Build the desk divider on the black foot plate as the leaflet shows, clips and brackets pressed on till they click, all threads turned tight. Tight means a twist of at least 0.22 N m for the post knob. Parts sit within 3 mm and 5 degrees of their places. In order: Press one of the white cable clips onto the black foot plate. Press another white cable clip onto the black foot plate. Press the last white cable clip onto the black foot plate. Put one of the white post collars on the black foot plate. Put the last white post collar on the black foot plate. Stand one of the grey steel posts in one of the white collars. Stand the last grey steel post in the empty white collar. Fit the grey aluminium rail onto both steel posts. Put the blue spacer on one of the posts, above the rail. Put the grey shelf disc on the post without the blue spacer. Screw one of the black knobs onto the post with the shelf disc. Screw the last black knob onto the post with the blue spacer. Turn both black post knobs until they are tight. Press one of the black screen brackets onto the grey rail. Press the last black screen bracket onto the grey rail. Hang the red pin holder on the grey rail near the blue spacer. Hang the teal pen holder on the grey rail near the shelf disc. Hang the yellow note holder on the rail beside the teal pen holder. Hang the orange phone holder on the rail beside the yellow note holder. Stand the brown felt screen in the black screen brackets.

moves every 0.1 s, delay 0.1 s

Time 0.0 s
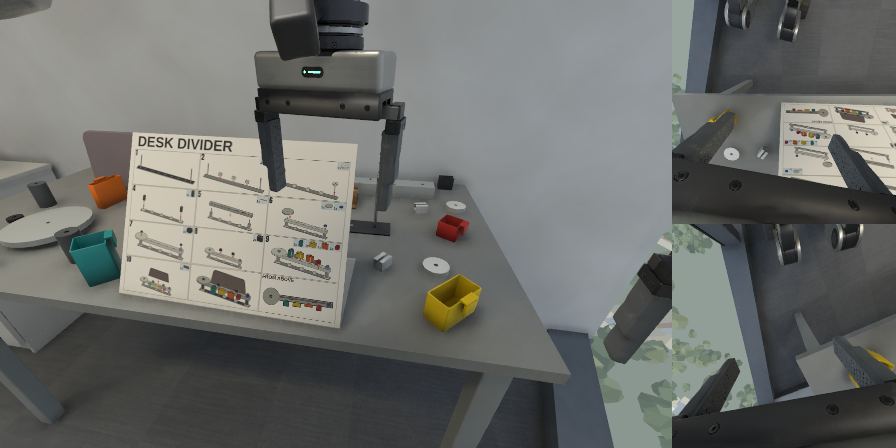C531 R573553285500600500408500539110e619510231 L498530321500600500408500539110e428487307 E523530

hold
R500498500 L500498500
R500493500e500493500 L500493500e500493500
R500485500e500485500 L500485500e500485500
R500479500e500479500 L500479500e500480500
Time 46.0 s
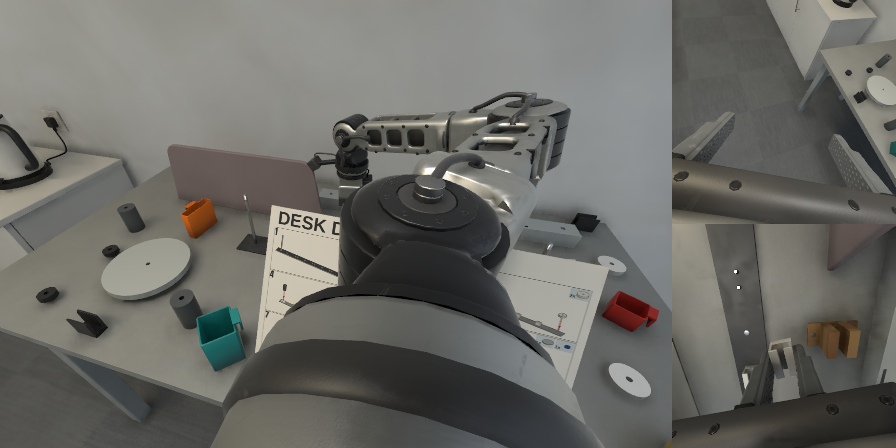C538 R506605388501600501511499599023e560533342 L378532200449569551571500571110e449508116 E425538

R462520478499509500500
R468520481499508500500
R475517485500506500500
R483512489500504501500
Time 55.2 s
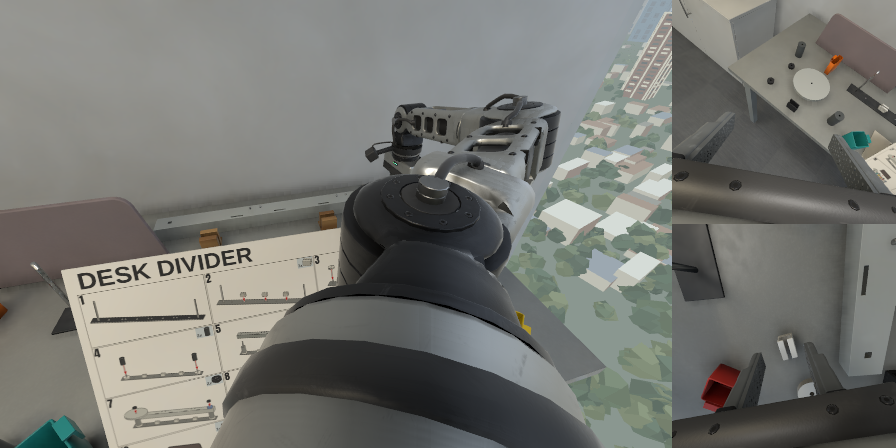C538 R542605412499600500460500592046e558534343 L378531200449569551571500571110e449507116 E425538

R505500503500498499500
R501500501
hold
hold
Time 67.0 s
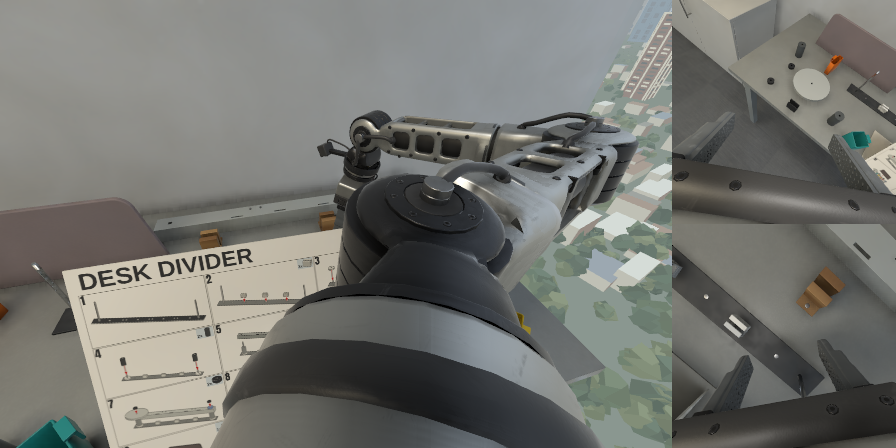C538 R505597382479597511539498592076e571536330 L378532200449569551571500571110e449507116 E425538

R519493515503517506500
R519494515503517505500e508505487
R520495515504517505500e507507487
R520496516504517505500e507506487
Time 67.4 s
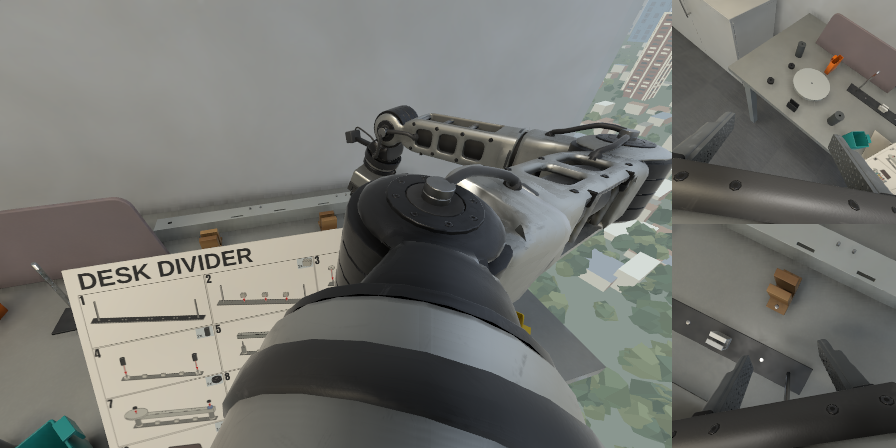C538 R514593388475594522561498579076e575537324 L378531200449570551571500571110e449507116 E425538

R520497516504518505500e506505488
R521499516505518504500e505506489
R521500516506517504500
R521501516506517504500
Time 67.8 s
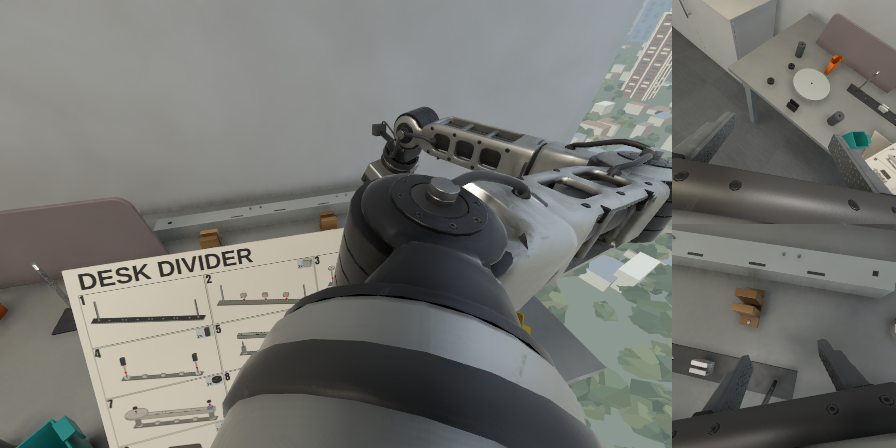C538 R523593395476591535580498560076e578540318 L378531200449569551571500571110e449507116 E425538

R522502516506517503500
R521503516506517502500
R521504515506517502500
R522506515506518502500e500511495
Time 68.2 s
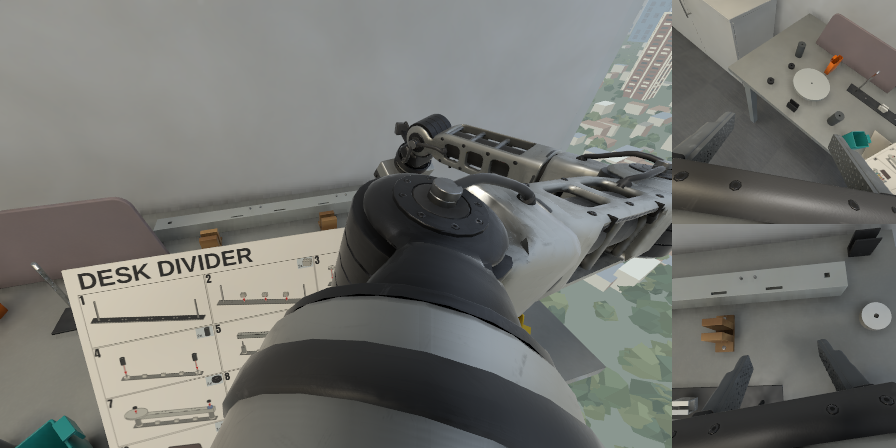C538 R532593402483586548593498538076e579542315 L378531200449569551571500571110e449507116 E425538

R521507515506518501500e500505498
R521508515507517500500e500492503
R521509514507517500500e500487505
R521510513507517500500e499489506
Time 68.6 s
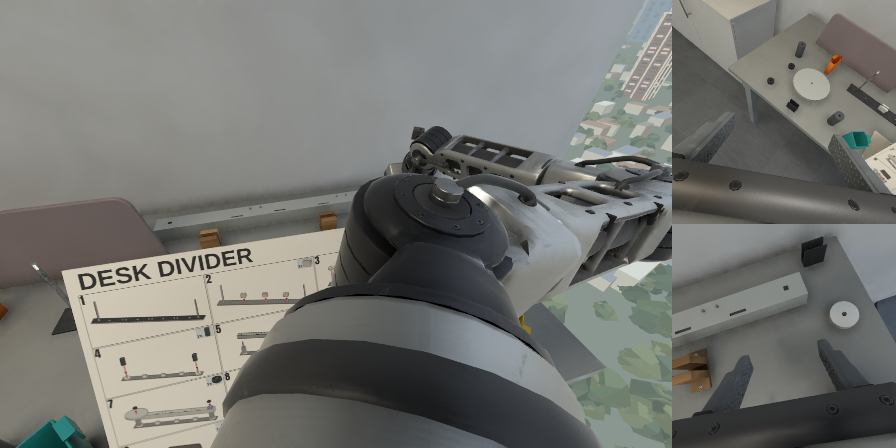C538 R541597409496581559599497512076e579543314 L378531200449569551571500571110e449507116 E425538

R521511513507517500500e497491509
R521511513507518499500e495493512
R521511513506518499500e494496513
R521512512506517500500e493497514
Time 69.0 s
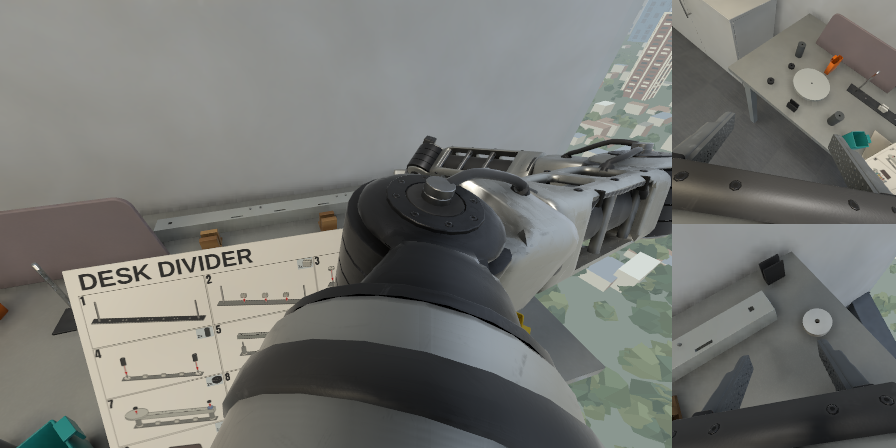C538 R550602415513574566599496485076e578539318 L378532200449569551571500571110e449508116 E425538

R521512512507517500500e492497515
R521511512507518499500e490502516
R520510511506517499500e489505516
R515508509505513500500e491502513
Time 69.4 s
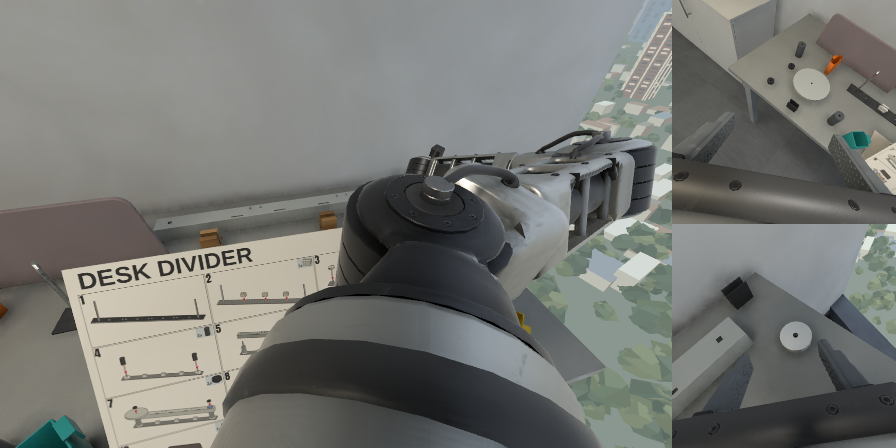C538 R560607420531567567592498460076e575539325 L378531200449569551571500571110e449508116 E425538

R510505505504509500500e493501510
R505502502e496500506
hold
R501501500
